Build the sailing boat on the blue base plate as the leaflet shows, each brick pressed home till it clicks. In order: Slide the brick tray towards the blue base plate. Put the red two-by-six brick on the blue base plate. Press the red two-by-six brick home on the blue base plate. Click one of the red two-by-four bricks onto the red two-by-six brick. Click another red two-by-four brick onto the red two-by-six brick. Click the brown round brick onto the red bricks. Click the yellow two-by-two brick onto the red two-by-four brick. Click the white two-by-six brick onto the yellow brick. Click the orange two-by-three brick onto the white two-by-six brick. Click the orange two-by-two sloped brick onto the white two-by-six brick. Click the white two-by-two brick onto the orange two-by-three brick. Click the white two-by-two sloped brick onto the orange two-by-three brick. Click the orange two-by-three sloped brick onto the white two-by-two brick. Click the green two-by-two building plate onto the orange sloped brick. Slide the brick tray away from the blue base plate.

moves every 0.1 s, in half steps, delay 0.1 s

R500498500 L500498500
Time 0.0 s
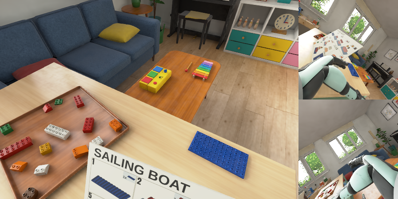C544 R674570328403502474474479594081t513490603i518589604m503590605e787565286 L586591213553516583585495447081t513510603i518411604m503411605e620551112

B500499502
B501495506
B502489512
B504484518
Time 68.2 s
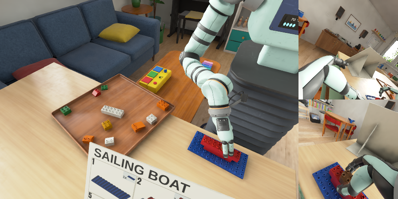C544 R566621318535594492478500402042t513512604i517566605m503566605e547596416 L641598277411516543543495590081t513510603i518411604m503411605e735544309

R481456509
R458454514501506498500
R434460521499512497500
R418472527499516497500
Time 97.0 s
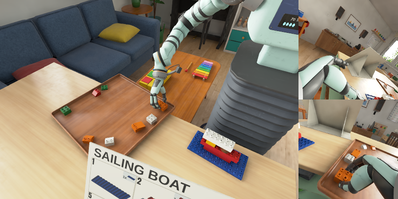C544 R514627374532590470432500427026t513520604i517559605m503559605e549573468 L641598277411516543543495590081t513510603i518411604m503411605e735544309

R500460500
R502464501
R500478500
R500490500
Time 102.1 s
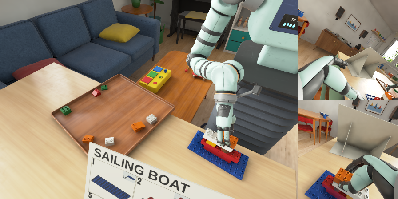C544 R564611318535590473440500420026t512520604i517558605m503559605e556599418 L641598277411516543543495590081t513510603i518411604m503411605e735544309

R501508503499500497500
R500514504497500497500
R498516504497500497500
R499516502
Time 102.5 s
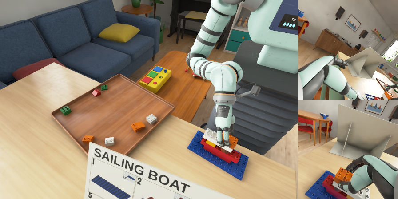C544 R564612318536589472440499420026t513521604i517558605m503559605e556599420 L641598277411516543543495590081t513510603i518411604m503411605e735544309

R501514503501502503500
R502512501504502506500t501521493i500486495m500493497
R502510501t500507498i500495499m500497499
R501510503503500499500t500499500i499500500m500500501
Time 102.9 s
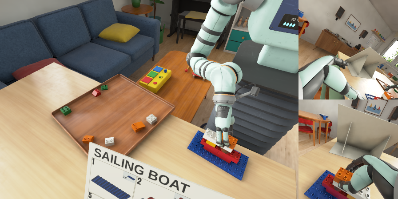C544 R564612318534590472440498420026t513521604i517559605m504559605e556599419 L641598277411515543543496590081t513510603i518411604m503411605e735544309

R499506502t500498500i499501500m500501500
R500500500501500498500t500498500i500501500m500501500
R501492503t500498500i500502500m500502500
R501490503t500494500i500505500m500505500
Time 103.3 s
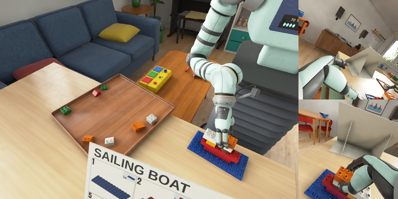C544 R564613318535590473440500420031t513518604i517561605m504561605e556599419 L641598277411516543543495590081t513510603i518411604m503411605e735544309

R501492503t500493500i500506500m500507500
Rt500495500m500505500
Ri501502500m500502500
hold
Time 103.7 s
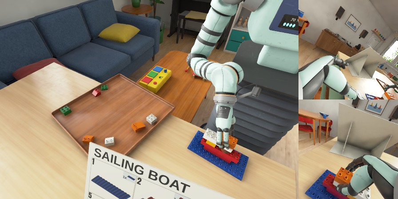C544 R564612318535590473440500420043t513512604i517567605m504567605e557599419 L641598277411516543543495590081t513510603i518411604m503411605e735544309

R497494503i501501500
R489474504i500501500
R478456505500502500500
R450456508500510500500
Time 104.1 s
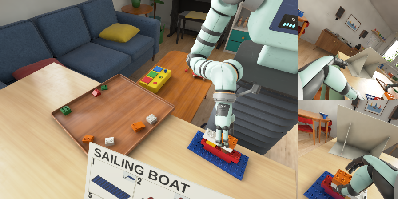C544 R561607319535590473439500421044t513511604i518567605m504567605e556599417 L641598277411516543543495590081t513510603i518411604m503411605e735544309

R422466513502518501500
R405480516502522501500
R396494517501526503500
R394504516501528503500
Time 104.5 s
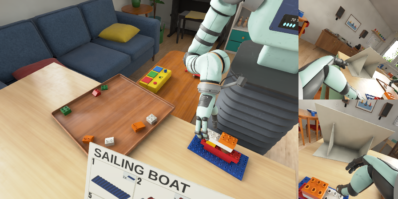C544 R538603321529590468425500433044t513511604i518567605m504567605e550597417 L641598277411516543543495590081t513510603i518411604m503411605e735544309

R394510516501528503500
R394512516501528503500
R396512517501528503500
R394512516501528503500
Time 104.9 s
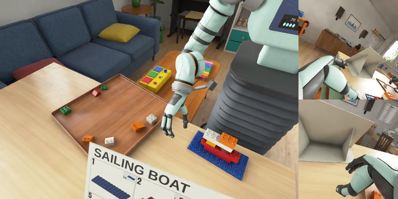C544 R514606324521591464413500450044t513511604i518567605m504567605e545595418 L641598277411516543543495590081t513510603i518411604m503411605e735544309

R394514516501528503500e469486495
R394514516502528501500
R394512516502528501500
R394512516501530503500
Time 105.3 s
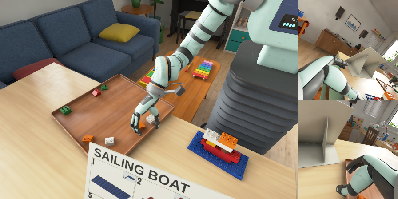C544 R493609327514591462406501467044t513511604i518567605m504567605e538592416 L641598277411516543543495590081t513510603i518411604m503411605e735544309

R394512516501530503500
R394514516501528503500
R395514514501528503500
R395516514503528503500
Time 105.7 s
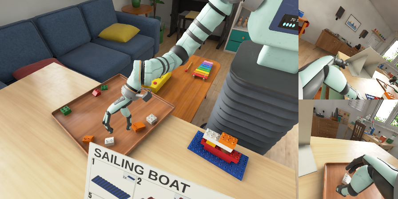C544 R469612329506591460401501488044t513511604i518567605m504567605e532588410 L641598277411516543543495590081t513510603i518411604m503411605e735544309

R399518516504528502500e460468467
R408520515502526501500
R420524512501522503500
R439530508501514503500
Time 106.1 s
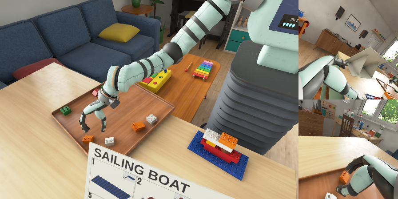C544 R447618332498592461400501508044t513511604i518567605m504567605e524581402 L641598277411516543543495590081t513510603i518411604m503411605e735544309

R458532505501508503500
R478520505
hold
hold
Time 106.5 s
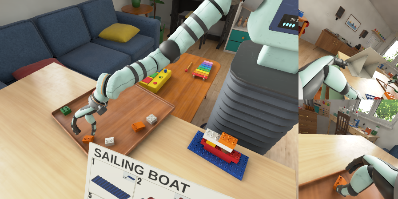C544 R442622333496592461401500511044t513511604i518567605m504567605e521578399 L641598277411516543543495590081t513510603i518411604m503411605e735544309

hold
hold
hold
R503498499
hold
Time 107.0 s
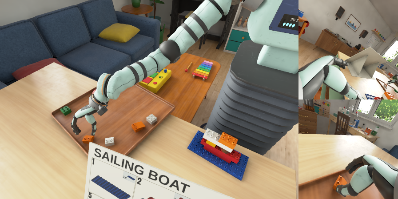C544 R443622332496592462401500511044t513511604i518567605m504567605e521578399 L641598277411516543543495590081t513510603i518411604m503411605e735544309

hold
hold
R501512503
R502526501
R502530501500498500500
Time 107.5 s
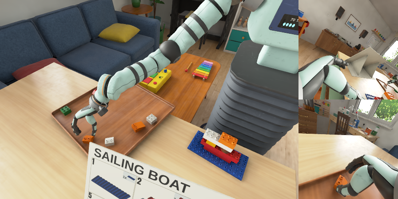C544 R443625332496592462401500511044t513511604i518567605m504567605e522579398 L641598277411516543543495590081t513510603i518411604m503411605e735544309

R500526500t500503500i500497500m500497500
R499520502t500509500i500492500m500492500
R501514503t499512500i500488500m500488500
Rt499511500i500489500m500490500
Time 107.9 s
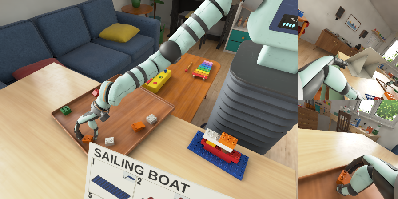C544 R443631332496592462400500510030t513518604i518561605m504560605e522578397 L641598277411516543543495590081t513510603i518411604m503411605e735544309

Rt500505499i500496499m500499499
Rt502516496i500491497m500497498
Rt503527490i499485494m500493496
Rt502520494i499488497m500494498
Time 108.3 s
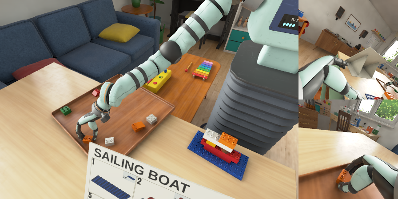C544 R443631332496592462400500510027t513520604i518559605m504559605e522578397 L641598277411516543543495590081t513510603i518411604m503411605e735544309

Rt501518495i499489497
R502490501t501517495
R502482501
R499470502
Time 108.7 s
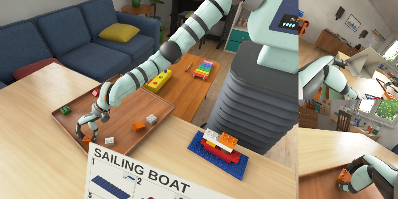C544 R443630332496592462400500510027t513520604i517559605m503559605e522578397 L641598277411516543543495590081t513510603i518411604m503411605e735544309

R499460502
R501458503
R501464503
R499478502
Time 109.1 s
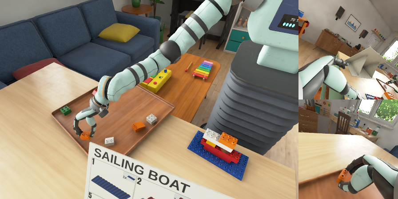C544 R443622332496592462400500510027t513520604i517559605m503559605e522579399 L641598277411516543543495590081t513510603i518411604m503411605e735544309

hold
R501496503
hold
hold
R531490499500492500500
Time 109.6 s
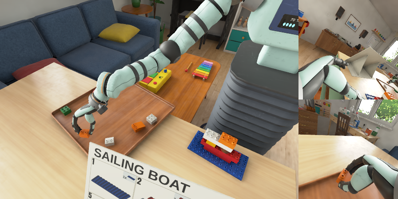C544 R443621332496592462400500510027t513520604i517559605m503559605e521579399 L641598277411516543543495590081t513510603i518411604m503411605e735544309

R563484496500482500500
R581482495500476500500t501519494i500487496e527530547
R593480494500472500500t501521493i500485496m500493498
R599478494498470499500t502524491i500484495m500492497
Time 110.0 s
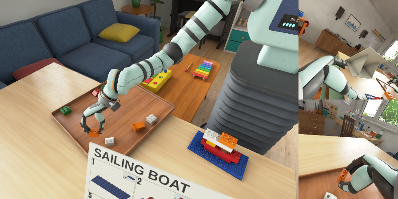C544 R457618331501592462400499496026t513520604i517559605m503559605e528585408 L641598277411516543543495590081t513510603i518411604m503411605e736544309

R601478495499470497500t502526490i500483494
R600478492501470498500t502525491
R600478492500470500500
R602478493498470499500
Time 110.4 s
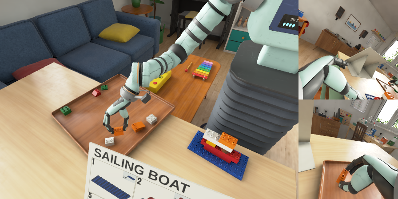C544 R480613330509592463403499474026t512521604i518559605m503559605e535590416 L641598277411516543543495590081t513510603i518411604m503411605e735544309

R602478493499470497500e518508528
R602478493499470497500
R602476493499468497500
R600476492501468498500
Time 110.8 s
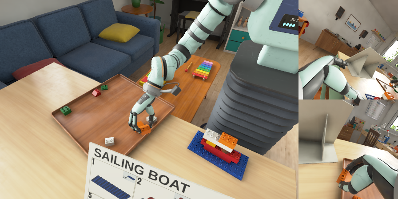C544 R505608328518592466413499450026t512521604i518559605m503559605e539592422 L641598277411516543543495590081t513510603i518411604m503411605e735544309

R600478492501470498500
R602478493499470497500
R602478493499470497500
R600482492501470498500
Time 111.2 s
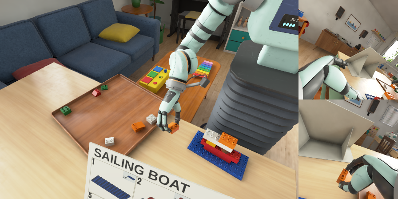C544 R525604327525592470424499434026t512521604i518559605m503559605e543594423 L641598277411516543543495590081t513510603i518411604m503411605e735544309

R599486494501470498500
R590494495499472497500t504526491i499484495
R579502494499476497500
R565514497
